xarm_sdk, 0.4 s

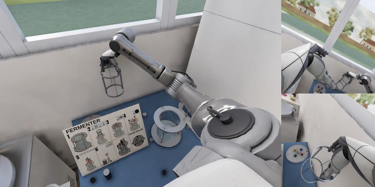R 747 -313 1170, 0 0 -100, 85 52 0, 58, tips 10 -3 135, 17 96 137, 6 47 80, -11 43 72. L 530 144 1511, 27 -85 -45, -96 -26 -7, 104, tips 9 10 133, 25 -112 135, 6 -113 135, -11 -113 131. Base. Head -38 44. Camera 122 -50 1623, 56 -44 -70, -61 -79 0
right.set_servo_cartesian([747.1, -313.2, 1169.6, 179.8, 0.3, 121.6])
right.set_gripper_position(479)
right.move_thumb(9.7, -3.0, 134.8)
right.move_index(17.3, 96.3, 137.0)
right.move_middle(6.5, 46.9, 80.3)
right.move_ring(-10.8, 43.5, 71.9)
left.set_servo_cartesian([530.0, 144.4, 1511.3, -171.3, -63.1, -82.4])
left.set_gripper_position(850)
left.move_thumb(8.8, 9.9, 133.1)
left.move_index(24.9, -112.5, 134.8)
left.move_middle(6.5, -112.5, 135.3)
left.move_ring(-11.4, -113.2, 131.3)
base.move(0.0, 0.0, 0.0)
head.move(-37.9, 44.0)

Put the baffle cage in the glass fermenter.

right.set_servo_cartesian([674.2, -349.5, 1223.9, 180.1, 0.0, 121.7])
right.set_gripper_position(806)
right.move_thumb(5.7, -32.4, 122.7)
right.move_index(16.8, 123.1, 129.0)
right.move_middle(6.5, 46.9, 79.9)
right.move_ring(-10.8, 43.0, 71.6)
left.set_servo_cartesian([529.6, 144.4, 1511.4, -171.1, -63.1, -82.6])
